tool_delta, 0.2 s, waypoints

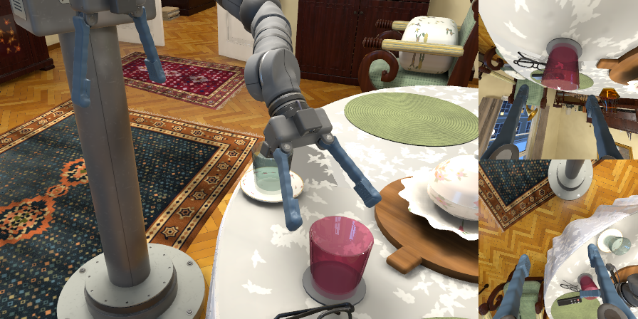R -184 231 636, 0 100 0, 67 0 74, 124. L 140 379 515, 34 57 -75, 91 0 41, 124. Camera 1271, 0 50 87, 100 0 0

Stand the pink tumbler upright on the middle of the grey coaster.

L469500442500500500501
